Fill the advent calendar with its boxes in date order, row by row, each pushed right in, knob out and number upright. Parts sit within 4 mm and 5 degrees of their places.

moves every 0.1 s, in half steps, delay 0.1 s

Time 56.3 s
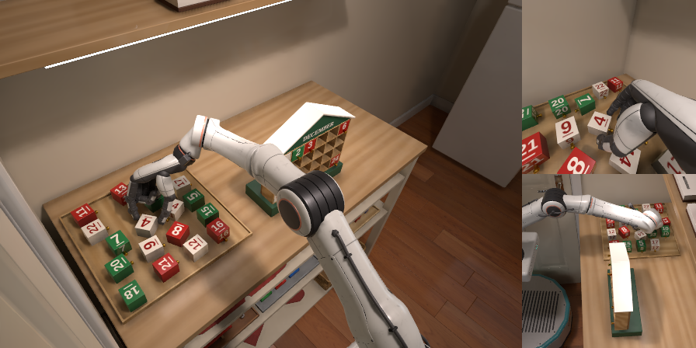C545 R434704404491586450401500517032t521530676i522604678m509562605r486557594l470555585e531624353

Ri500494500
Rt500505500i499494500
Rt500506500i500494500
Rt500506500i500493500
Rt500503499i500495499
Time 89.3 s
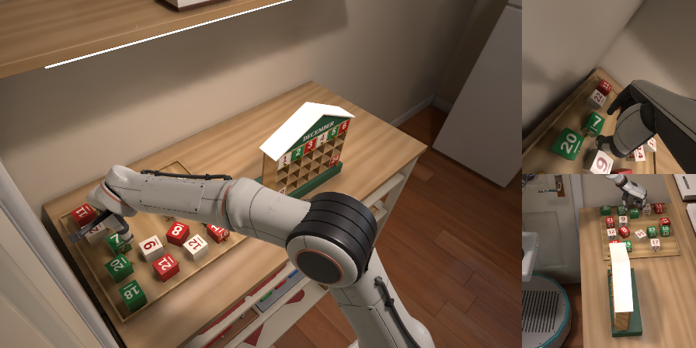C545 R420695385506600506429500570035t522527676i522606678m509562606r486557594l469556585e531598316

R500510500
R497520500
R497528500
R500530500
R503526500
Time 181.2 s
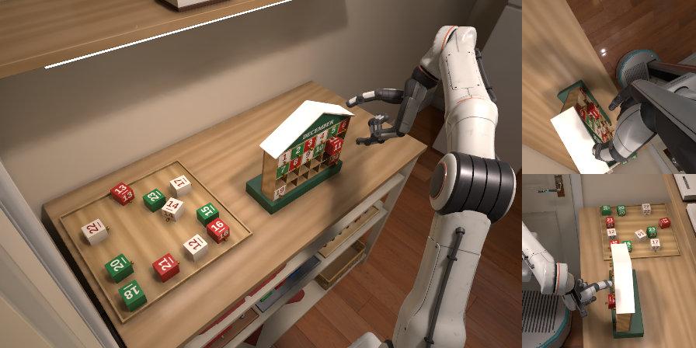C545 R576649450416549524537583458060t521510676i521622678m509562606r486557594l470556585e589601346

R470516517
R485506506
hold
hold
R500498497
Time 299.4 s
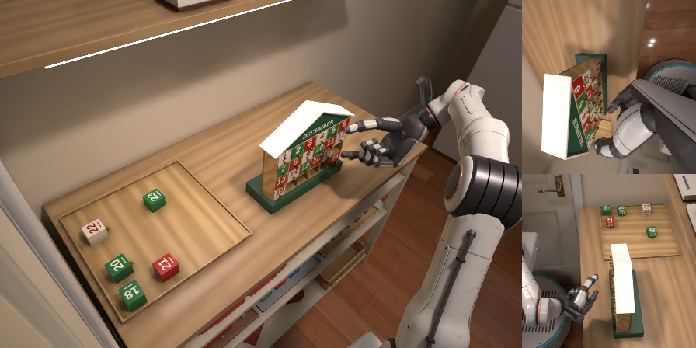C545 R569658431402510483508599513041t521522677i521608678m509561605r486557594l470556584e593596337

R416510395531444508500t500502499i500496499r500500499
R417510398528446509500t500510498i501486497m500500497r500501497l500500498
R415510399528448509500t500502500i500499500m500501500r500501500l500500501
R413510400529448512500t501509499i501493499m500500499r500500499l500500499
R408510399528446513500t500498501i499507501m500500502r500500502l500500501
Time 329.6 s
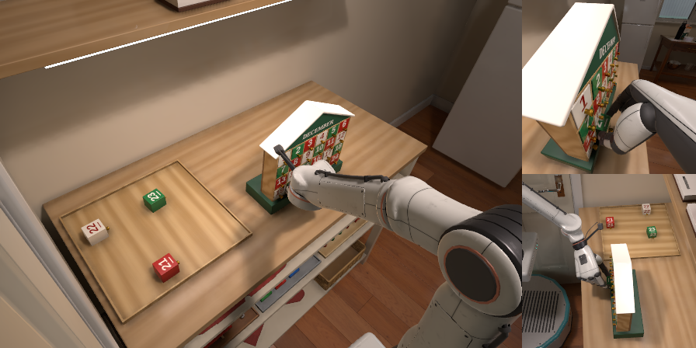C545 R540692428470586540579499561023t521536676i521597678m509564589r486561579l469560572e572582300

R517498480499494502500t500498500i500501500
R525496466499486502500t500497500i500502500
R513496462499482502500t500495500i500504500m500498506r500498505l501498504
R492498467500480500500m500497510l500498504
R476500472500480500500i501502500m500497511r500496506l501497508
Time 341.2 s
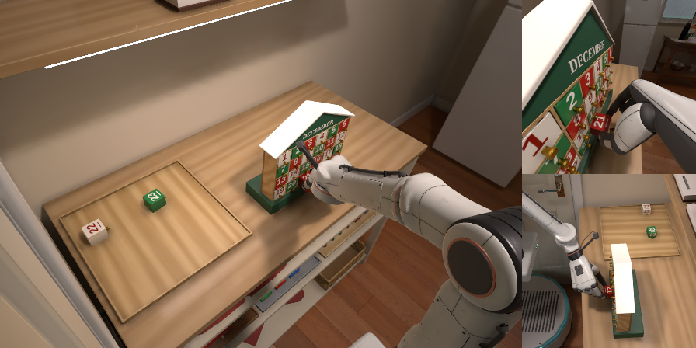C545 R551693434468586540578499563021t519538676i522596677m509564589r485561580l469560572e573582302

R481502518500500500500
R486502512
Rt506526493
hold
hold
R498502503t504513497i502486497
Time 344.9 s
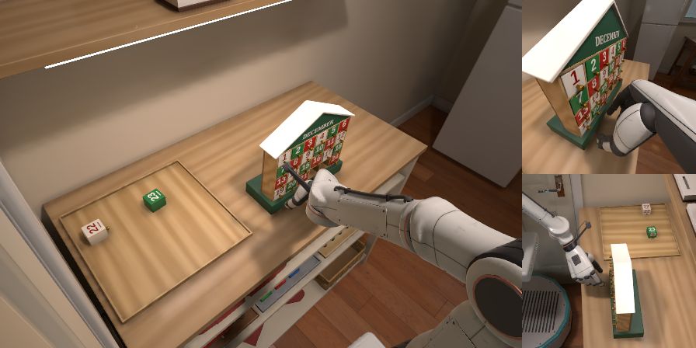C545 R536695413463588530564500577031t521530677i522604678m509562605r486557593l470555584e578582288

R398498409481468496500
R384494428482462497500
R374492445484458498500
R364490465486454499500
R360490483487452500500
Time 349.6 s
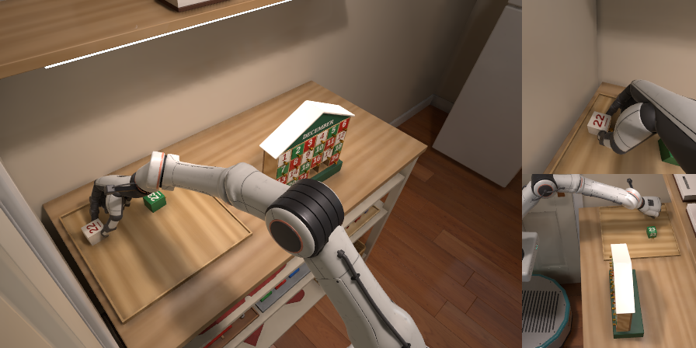C545 R403703396464587466432500573020t521538676i522597678m509562597r486557587l470557579e526611335

R532456497500514497500m500500496r500501496l500501497
R561458496499522494500m500500496r500501496l500501497
R596466495497526490500m500500496r500501496l500501497
R623478492495528486500m500501497l500501497
R637488490496528485500m500501497r499502498
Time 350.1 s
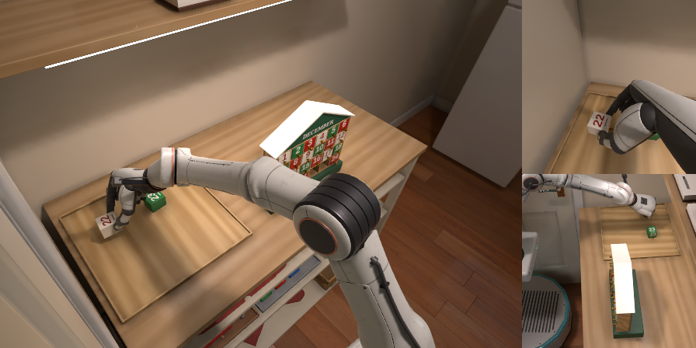C545 R422694395462588472448505585020t521538676i522597678m509562591r486559581l469559574e539596324

R640492490498528483500
R643496492496526485500m500502499r499502498
R640498493498526486500
R640502490500526487500
R641502488500526487500
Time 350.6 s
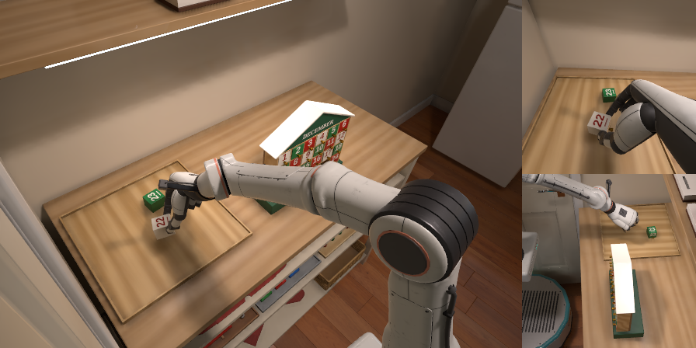C545 R459693392464591480473510596021t521538676i522597678m509564589r485561579l469559572e560585309

R642502491500526490500
R640504493500528490500
R641506495503530490500
R639504501503532490500
R638504509503534492500
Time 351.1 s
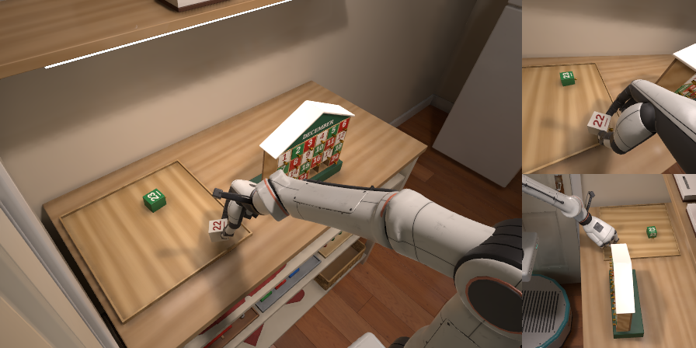C545 R496694391466594491501509600021t521538676i522597678m509564589r485561579l469559572e577582291

R640504517506536492500
R640504530506538492500
R632502544505540494500
R630500557506542495500
R622496564509542494500
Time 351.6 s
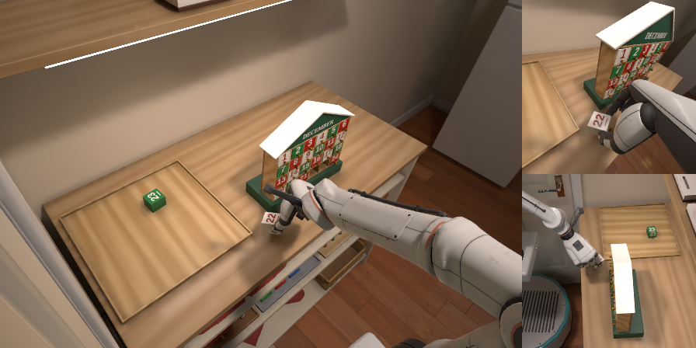C545 R532695401468594508535504594021t521538676i522597678m509564589r485561579l469559572e581583280

R615492576511542498500
R609492589512542501500
R599494599514540505500
R586494602514536508500
R563494592514530511500
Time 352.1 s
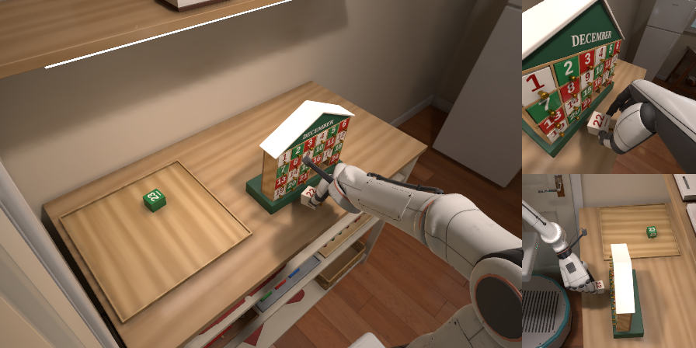C545 R559693425469591527565499576021t521538676i522597678m509564589r485561579l469559572e576582292

R546494582513526512500
R524496558512520511500
R505496534508512509500
R498496516
hold
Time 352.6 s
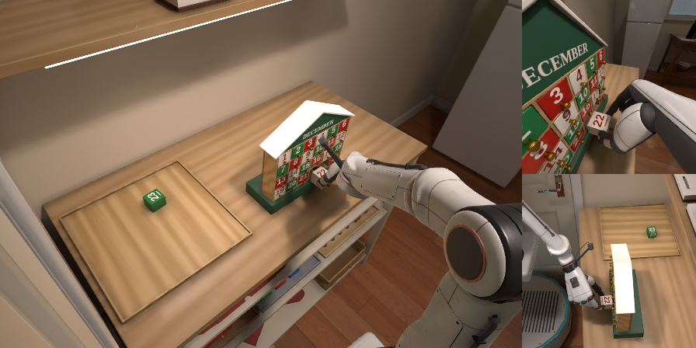C545 R564693439465585538575501567021t521538676i522597678m509564589r485561579l469559572e575582303

R500498500
hold
hold
hold
R498498499501504498500
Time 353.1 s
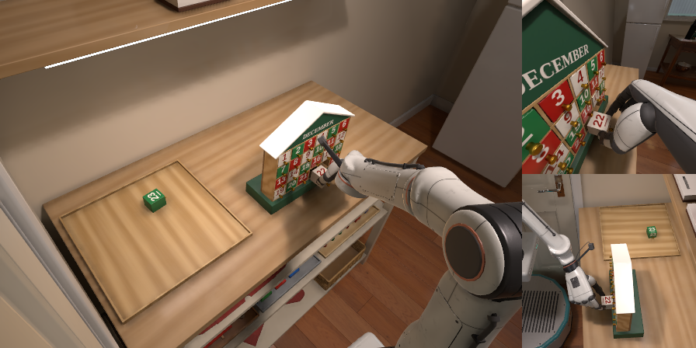C545 R564693439465585539575500566021t521538676i522597678m509564589r485561579l469559572e575582303

R494498501500506497500
R492498504
R491500508
R490500510500502500500
R491500508500504500500
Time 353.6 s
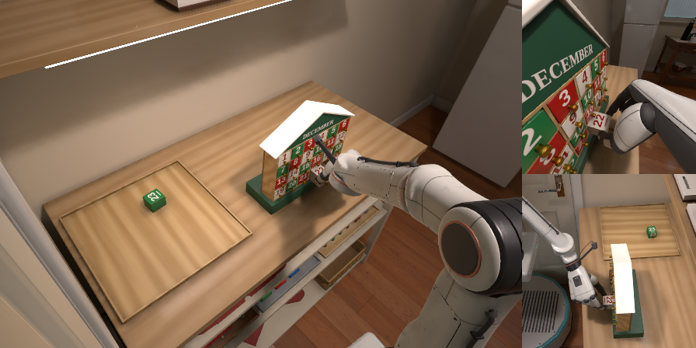C545 R562693441468586540577499564021t521538676i522597678m509564589r485561579l469559572e574583305

R494502505502504501500t505525493
hold
hold
hold
R490504510500502500500t506527492i504473492
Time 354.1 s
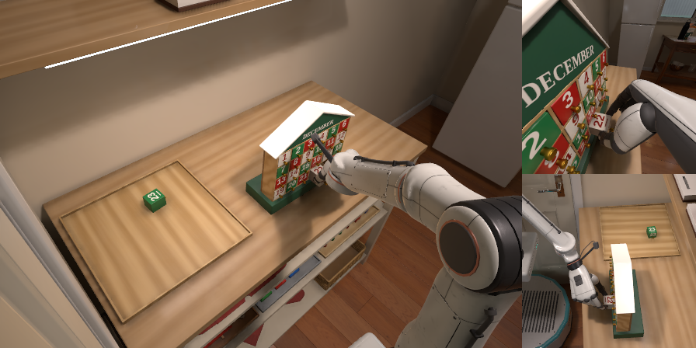C545 R562693441468586541578499562021t520538676i522597678m509564589r485561579l469559572e574583306

R484504518t506528492
R479506524
R479506524i504472492
hold
R490504510
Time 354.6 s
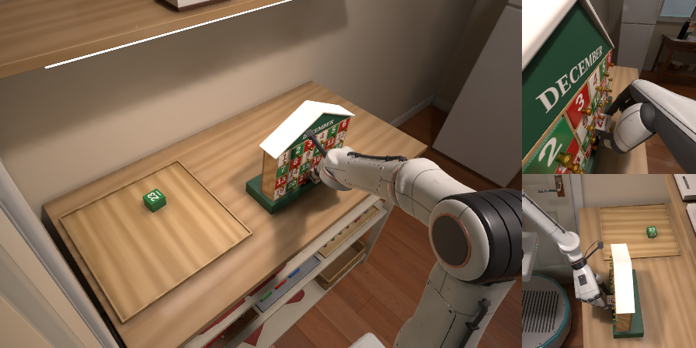C545 R559693444469586541579500561021t520538676i522597678m509564589r485561579l469559572e572583309

hold
hold
R498502503500500500500t504521495i502479495
R500500500t502507499i501493499
R501500498t500499500i500501500
R505500494t500499500
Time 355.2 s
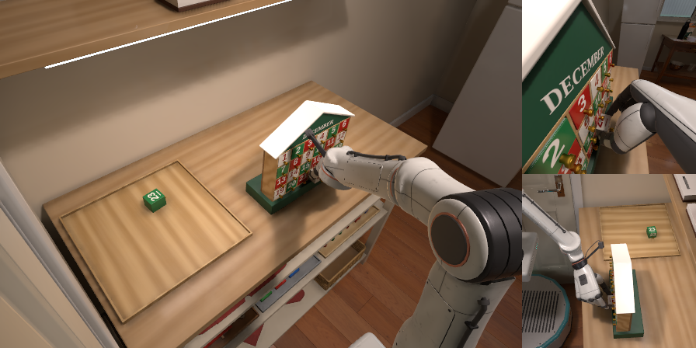C545 R559693444469586541579500561022t520537676i522597678m509564589r485561579l469559572e573583309

R518498479500494500500t500499500i500501500
R526496465500486500500t500498500i500501500
R514496458498482499500t500496500i501503500
R490498463498480499500t500495500i500503500m500498505r500498503l500499502
R476502475498480499500m500499508r500497509l500499505
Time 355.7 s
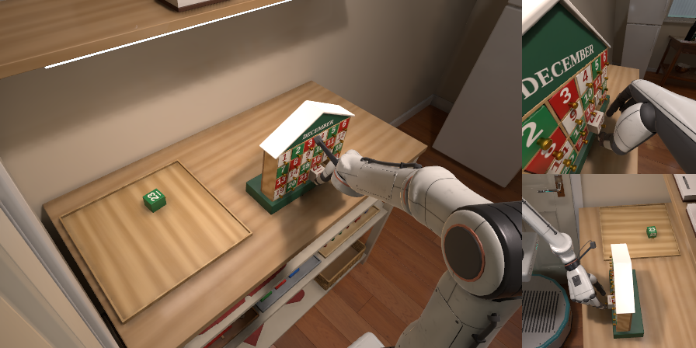C545 R562692437465586537572500569028t520533676i522601678m509564590r485561580l469559572e575582301

R474504485498482499500t501498500i499501500m500500508r500499507l500498504
R474510501499488502500m499500508r500499504l501498507
R476510515t501499500m499499507r500500503l501499504
R476508522500498500500m500498505l500501504
R471504528m500500503r500500503l501500502
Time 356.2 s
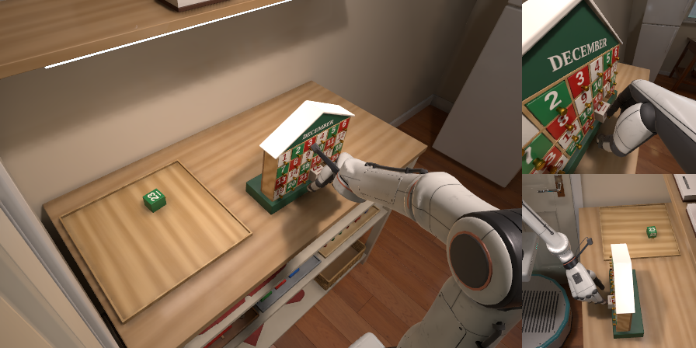C545 R556694435462587532565500576030t521531676i520602678m509562602r486558589l469557581e574582303

R472500527r500500503
R475500524i502501501r500500503l501499501
R482498517r500499502l500499501
hold
Ri503500500
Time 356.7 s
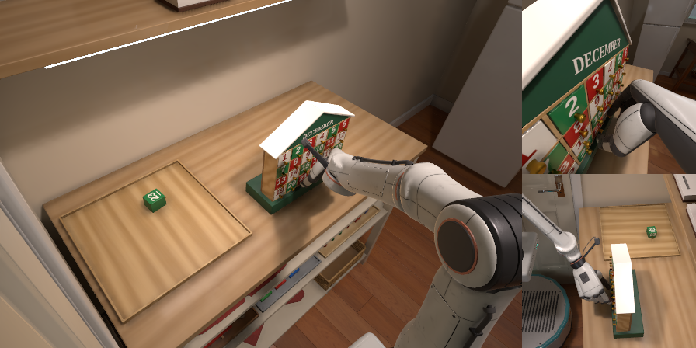C545 R552694440463587532565500576030t521530676i520603678m509562604r486557593l469556583e573583307

Rl501500501
R494500505m500500501
R501498496i503499501
R508500483500496500500
R503502462497494498500
R491506438492490494500i499500500
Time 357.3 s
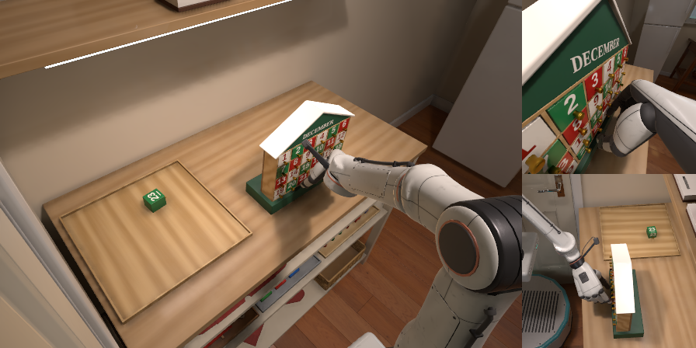C545 R552695437463587531564500577030t521530676i523603679m509562605r486557593l470556584e574582303

R469510417489486492500
R452516404488482493500r500500501
R432520397486476495500i499500499
R417522393484470495500
R407520401484466495500i499500500
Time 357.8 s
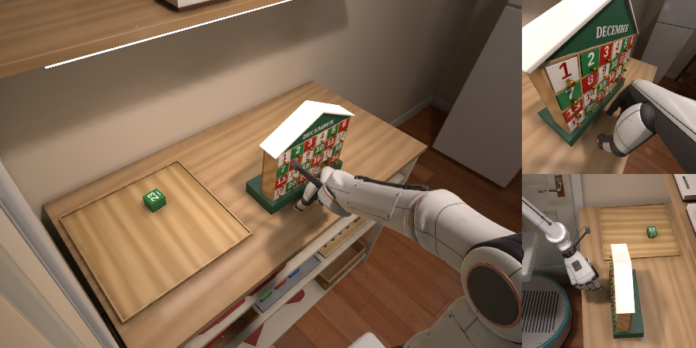C545 R540698413464592517551504586030t521530676i522603678m509562605r486557594l470556584e577582288

R397518411484462498500
R384514425486456499500
R371506446488450499500
R365500477488452499500
R359496505490454500500
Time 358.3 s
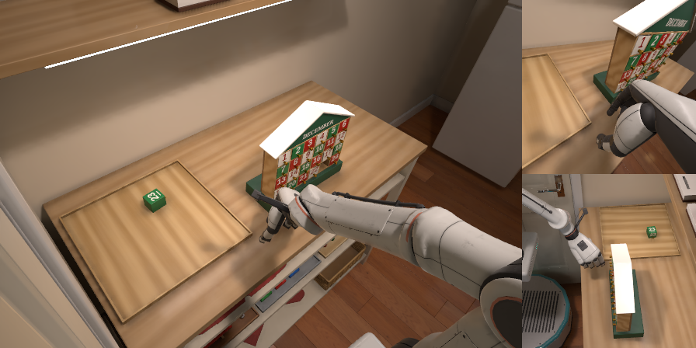C545 R511701393467594494517512598031t521530676i521603678m509562605r486557594l470556584e576582292

R362488531492454501500
R370482550495458504500
R375476567498460506500
R379474575501460508500
R387474581500460513500
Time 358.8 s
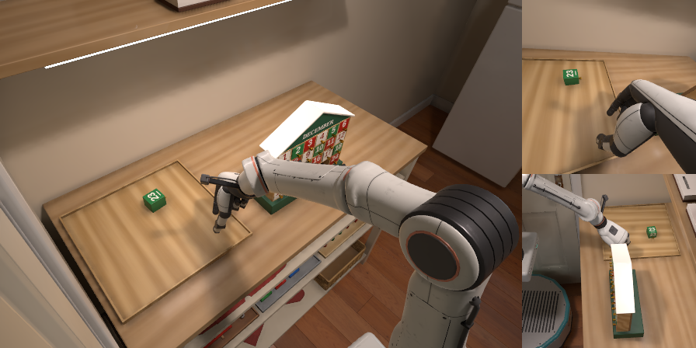C545 R476698405474594477478517596031t521530676i521603678m509562605r486557594l470556584e558587316

R391476583502460517500
R396478582503460522500
R402482577505458526500
R417492568506458529500
R435502554504464528500
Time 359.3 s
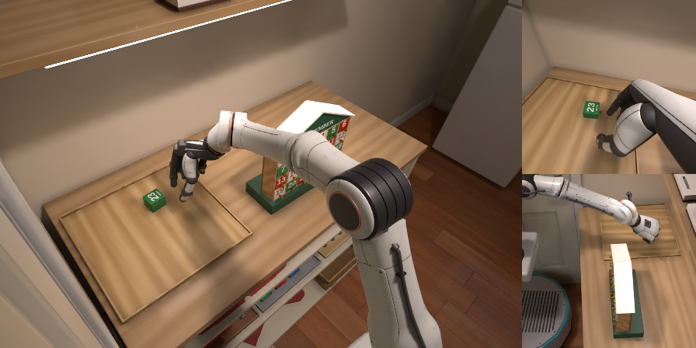C545 R448693425472590468441510580031t522530676i521603678m509562605r486557594l470556584e544604342

R460508530502474524500
R483510512501482516500
R495506504500492510500
hold
hold
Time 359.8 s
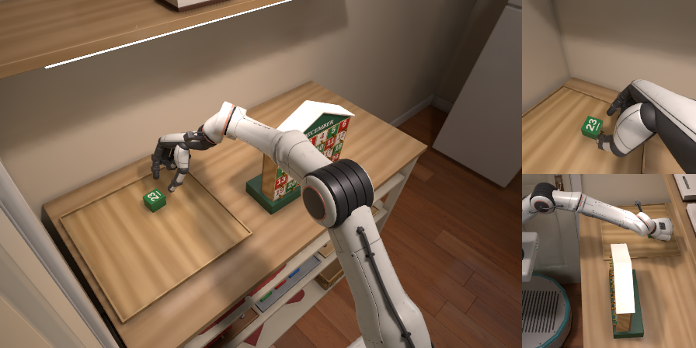C545 R440695431467587463426500567031t522530676i521603678m509562605r486557594l470556584e541613350

hold
R494506488
R485514476
R484524475
R489530484
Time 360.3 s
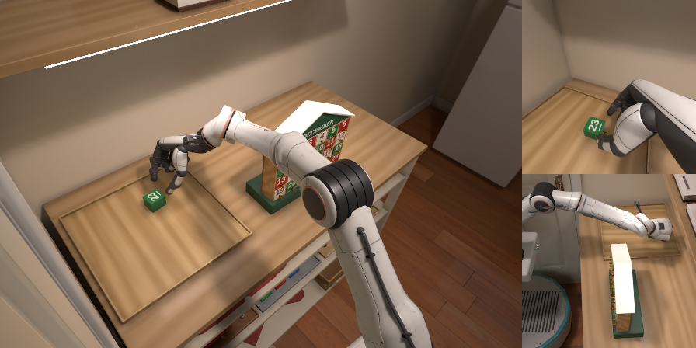C545 R438697428466586463426500567031t522530676i521603678m509562605r486557594l470556584e540612349

R496532492500502500500
R500528497
R501514498
hold
hold
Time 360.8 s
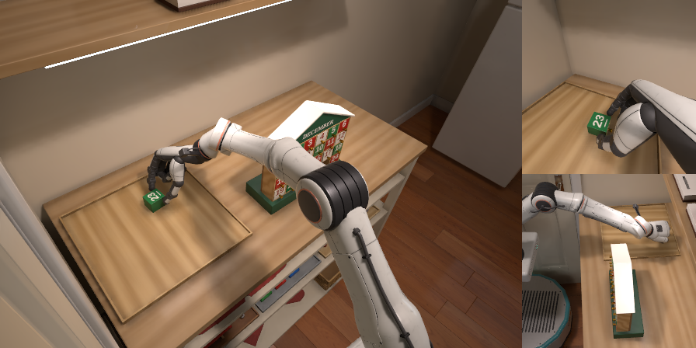C545 R437704427466586463427500568031t522530676i521603678m509562605r486557594l470556584e539614350

hold
Rt500504501i500494500
hold
Rt500504500i500494500
Rt500505500i500494500
Rt500505500i500494500
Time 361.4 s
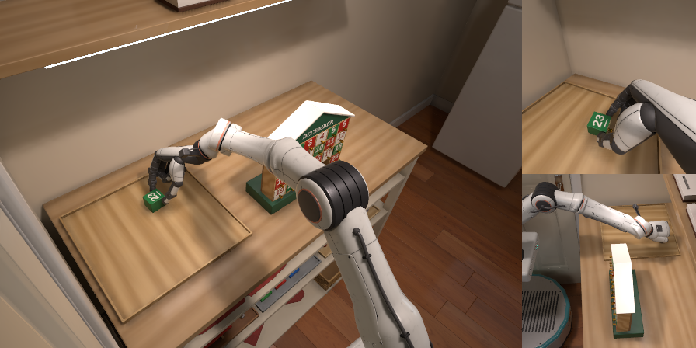C545 R437704427466587463427500568024t522534677i521598679m509562605r486557594l470556584e539614350

Rt500505499i500494499r500500499
Rt501515496i502485496m500500497r500501496l500500497
Rt502524493i504476492m500500495r500500496l501500496
R503488500t502526493i504475492r500500496l501501496
R503472500500502500500t502528493i503474492m500500495r500500496l501501496
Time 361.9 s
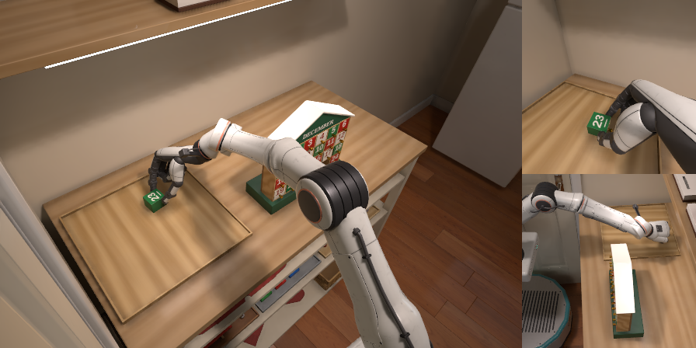C545 R437704427466587463427500568021t522536677i522595678m509562600r486557590l470556581e539614349

R512462491500510497500m500500496r500500496
R527462478497524490500m500500496r500501496l500501497
R552470461495534486500m500500496r500501496l500501497
R576478445494538485500m500500496r500501496l500501497
R596488432491542486500m500500496r500501496l500501497
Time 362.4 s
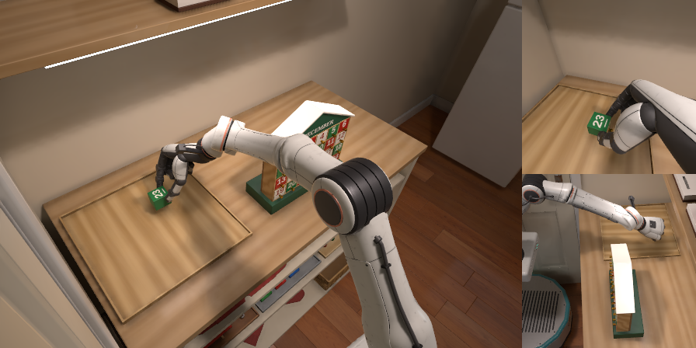C545 R447696420464588468445508583020t521536677i521595678m509562594r486558583l470558575e546599335

R605494426491542488500t502527492m500501496l500501497
R612498424491538488500r499502498l500501498
R616500422493536490500m500502498
R619502424493534492500
R620502430495534494500r500502499
